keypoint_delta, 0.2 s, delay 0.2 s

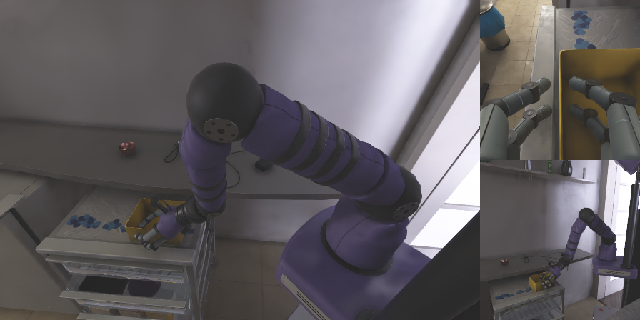R -250 570 409, -79 61 5, 6 0 100, 20, tips 19 -18 147, 18 18 147, -18 18 147, -18 -18 146. Camera 1281, 3 58 81, 100 -5 0

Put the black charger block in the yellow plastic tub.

R508454500501500504500500495t500500500i500500500m500500500r500500500
